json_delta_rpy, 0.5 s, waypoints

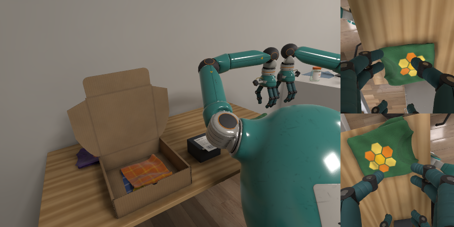R 478 -173 988, -1 0 -100, -94 -33 1, 43, tips 0 -31 146, 12 30 147, -12 30 146. L 434 -61 984, 0 1 -100, 95 32 0, 44, tips 0 31 146, 12 -30 147, -12 -30 147. Base. Camera -495 384 1362, 92 4 -39, 0 -100 -9

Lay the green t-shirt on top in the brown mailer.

{"right": {"position": {"x": 144.1, "y": 17.8, "z": -72.0}, "rotation": {"roll": -0.6, "pitch": 1.2, "yaw": 9.4}, "grip": 0.35, "thumb": {"thumb_x": 0.0, "thumb_y": -0.1, "thumb_z": 0.0}, "index": {"index_x": 0.0, "index_y": 0.2, "index_z": 0.0}}, "left": {"position": {"x": 125.4, "y": 10.1, "z": -74.7}, "rotation": {"roll": -0.6, "pitch": 1.7, "yaw": 8.6}, "thumb": {"thumb_x": 0.0, "thumb_y": 0.5, "thumb_z": -0.3}, "index": {"index_x": 0.0, "index_y": 0.2, "index_z": 0.0}}, "base": {"forward": 0.0, "left": 0.1, "turn_left": 0.0}}
